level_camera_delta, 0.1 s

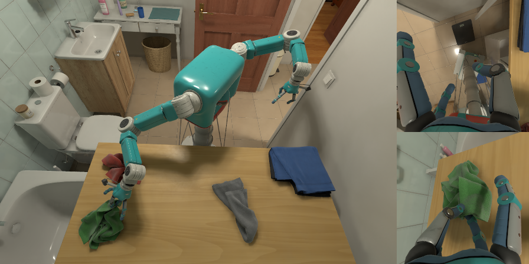R -352 939 224, -53 70 -48, 51 72 48, 1, tips 0 -4 125, 75 0 122, 0 10 125, -75 0 122. L 559 820 825, 0 100 0, 47 0 -88, 50, tips 0 32 123, 96 0 108, 0 -32 123, -96 0 108. Base. Camera 1881, 4 82 57, 100 -4 0

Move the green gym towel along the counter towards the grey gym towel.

R507465501499496500499t500527480i500500500m500464471r500500500 L500500500t500500500i500500500m500500500r500500500 B500500500
